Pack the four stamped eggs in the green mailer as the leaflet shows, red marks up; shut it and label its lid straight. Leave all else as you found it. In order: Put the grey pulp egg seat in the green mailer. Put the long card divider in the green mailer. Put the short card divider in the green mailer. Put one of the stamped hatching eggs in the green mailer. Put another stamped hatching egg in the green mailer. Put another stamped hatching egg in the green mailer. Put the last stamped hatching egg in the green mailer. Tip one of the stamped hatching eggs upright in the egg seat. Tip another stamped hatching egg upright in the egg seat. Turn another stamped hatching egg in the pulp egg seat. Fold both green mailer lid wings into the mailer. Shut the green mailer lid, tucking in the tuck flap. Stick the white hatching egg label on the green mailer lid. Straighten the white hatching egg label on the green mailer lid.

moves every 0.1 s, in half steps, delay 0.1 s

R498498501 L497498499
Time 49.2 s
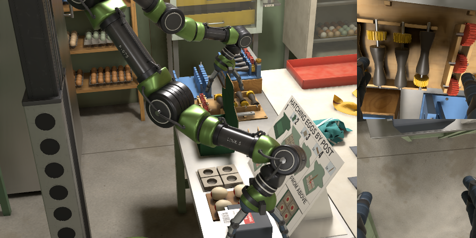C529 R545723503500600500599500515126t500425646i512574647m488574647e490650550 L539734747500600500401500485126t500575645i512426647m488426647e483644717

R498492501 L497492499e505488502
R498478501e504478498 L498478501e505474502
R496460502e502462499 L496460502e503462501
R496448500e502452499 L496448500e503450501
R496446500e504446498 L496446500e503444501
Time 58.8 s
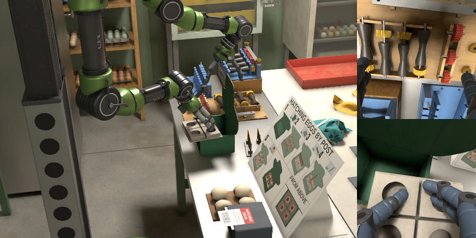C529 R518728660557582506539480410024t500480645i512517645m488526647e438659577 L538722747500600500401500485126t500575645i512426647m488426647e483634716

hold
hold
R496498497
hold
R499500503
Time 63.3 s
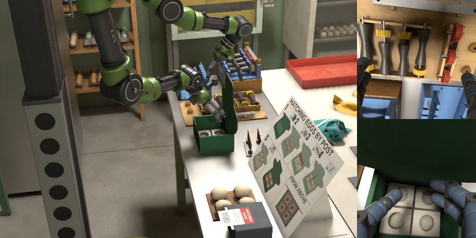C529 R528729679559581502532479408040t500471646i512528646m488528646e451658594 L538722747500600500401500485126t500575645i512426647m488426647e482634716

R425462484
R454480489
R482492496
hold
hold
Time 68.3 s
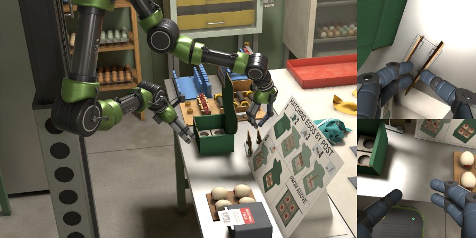C529 R499721627559581501531479407040t500471646i512528646m488528646e431649538 L565732663479597493589522539011t500515645i512486646m488486646e480647675

L510522435500560487500
L508520458499540489500
L503510480
hold
hold
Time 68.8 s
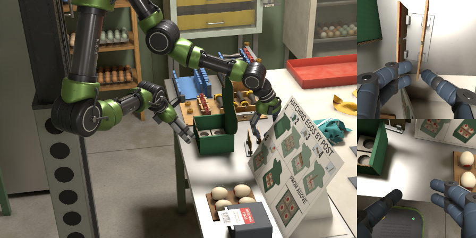C529 R499721627559581502531479407040t500471646i512528646m488528646e431649538 L568735651485599500599515501013t500516645i512486646m488486646e480647671

hold
hold
hold
R496500502 L499500503
hold
hold
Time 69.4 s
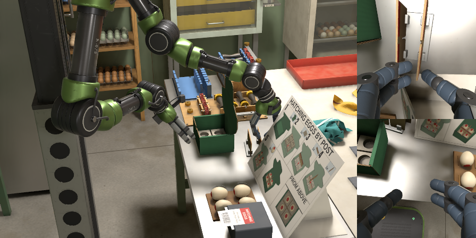C529 R499721627559581502531479407040t500471646i512528646m488528646e431649538 L568735651485599500599515501013t500516645i512486646m488486646e480647671

hold
L497512504
L495526507
L495536507
L498536505
L499528503
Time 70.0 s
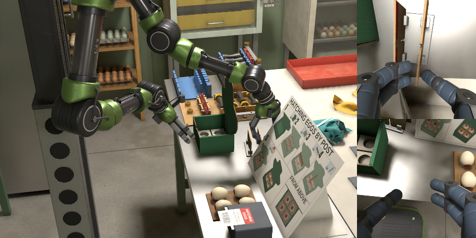C529 R499721628559581502531479407040t500471646i512528646m488528646e431649538 L567739651485599500599515501013t500516645i512486646m488486646e482646671

L498520501
L498510501
L498504501
hold
Lt500496500i500504500m500504500
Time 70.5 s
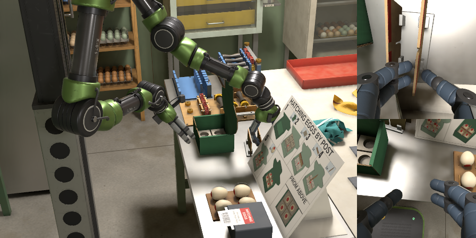C529 R499721628559581502531479407040t500471646i512528646m488528646e431649538 L568744652485599500599515501013t500516645i512486646m488486646e485644670

Lt500495500
Lt500495500i500505500m500505500
Lt500495500i500505500m500505500
Lt500495500i500505500m500505500
Lt500495500i500505500m500505500
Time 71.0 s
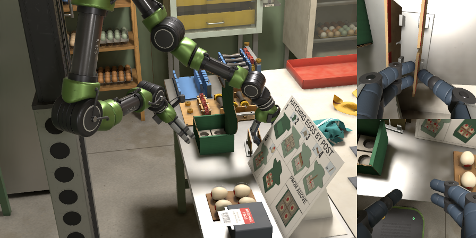C529 R499721627559581502531479407040t500471646i512528646m488528646e431649538 L568744652485599500599515501003t500510645i512490646m488490647e485644670

Lt500498499i500502499m500502499
Lt500493496i500505497m500505497
Lt500489494i500508496m500508496
Lt500488494i500509496m500509496
Lm500510496
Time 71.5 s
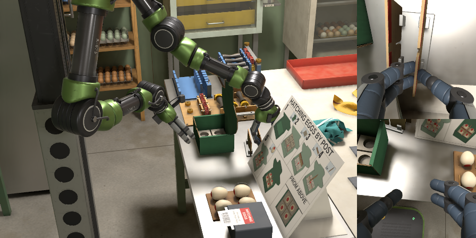C529 R499721627559581502531479407040t500471646i512528646m488528646e431649538 L568744652485599500599515501000t500508645i512492646m488492646e485644670

Li500510496
hold
Lm500509496
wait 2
L498494501
L498488501
L498478501
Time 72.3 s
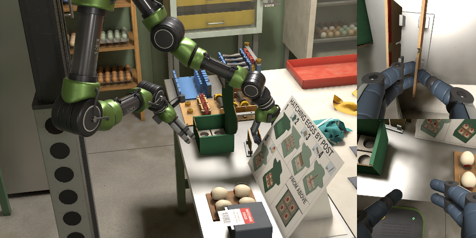C529 R499721627559581502531479407040t500471646i512528646m488528646e431649538 L568743652485599500599515501000t500508645i512493646m488493646e485644671

L498466501
L502442499504502498500
L505422497505504497500
L504396496512504496500
L500382496513504495500
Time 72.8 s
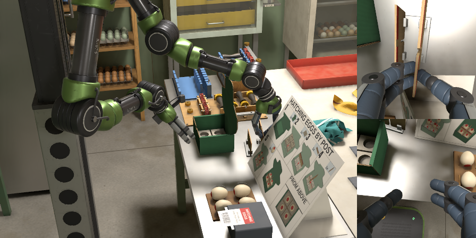C529 R499721628559581502531479407040t500471646i512528646m488528646e431649538 L569733652487599502599513500000t500508645i512493646m488493646e480647671

L492370497515504495500
L482370500515502495500
L471370501515500495500
L459374503514500497500
L447378507513498495500
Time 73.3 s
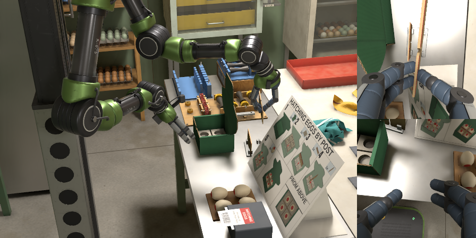C529 R499721627559581502531479407040t500471646i512528646m488528646e431649538 L566705651492599513600509500000t500508645i512493646m488493646e472651671

L437384507512496496500
L422394510510494497500
L410404512508492498500
L395426515506492499500
L385454516502492499500
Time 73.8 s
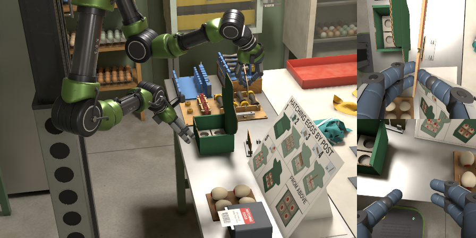C529 R499721627559581502531479407040t500471646i512528646m488528646e431649538 L551682653494598520600505503000t500508645i512493646m488493646e462654672

L386502515499494503500
L395548515496496504500
L415586514494498505500
L433608514490500507500
L449620515488500506500
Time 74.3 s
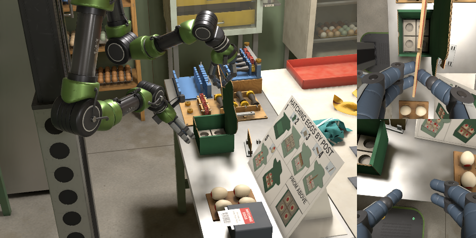C529 R499721628559581502531479407040t500471646i512528646m488528646e431649538 L529687656492598518600507507000t500508645i512493646m488493646e444659679

L460624518485498505500
L472624530483494502500
L485620541479490499500
L501610551480488497500
L514598549484488495500
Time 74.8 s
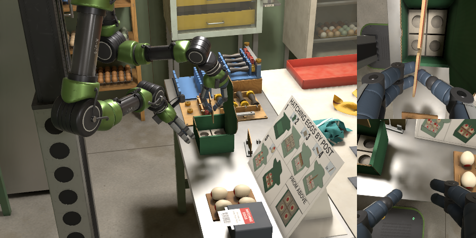C529 R499721628559581502531479407040t500471646i512528646m488528646e431649538 L523714662489599505599511509000t500508645i512493646m488493646e431659685

L515588535490492494500
R500500500 L509580518
L503572505499498498500
L500562500
L497546499
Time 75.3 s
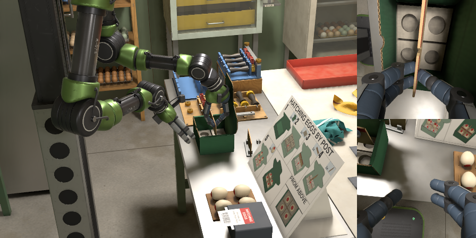C529 R499721628559581501531479407040t500471646i512528646m488528646e431649538 L525732667491600499599509513000t500508645i512493646m488493646e430659684

L497532499
L498516501
hold
hold
hold
L500508500
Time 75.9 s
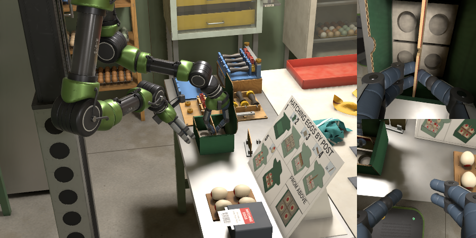C529 R499721628559581501531479407040t500471646i512528646m488528646e431650538 L525738667491600499599509513000t500508645i512493646m488493646e431659684

L500516500500498500500
L500518500
L500512500
L500508500
L499508498
